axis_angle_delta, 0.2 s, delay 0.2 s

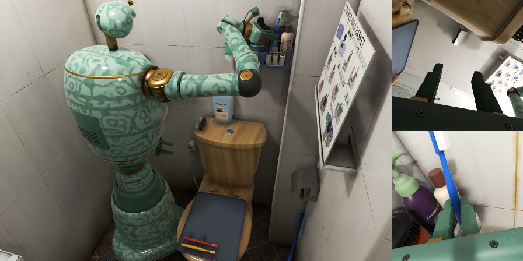R 499 -491 843, 71 -64 -30, -69 -71 -13, 11. L 263 -32 215, 16 -99 0, 26 5 96, 45. Base. Camera -608 -885 1228, 64 49 -60, 56 -83 -7

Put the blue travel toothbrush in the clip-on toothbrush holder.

right position: 2.1 -3.9 -0.9; rotation: -0.95 -0.19 -0.23 10.7; gripper: 0.0
left position: 0.0 0.0 0.0; rotation: -1.00 -0.01 0.02 0.1
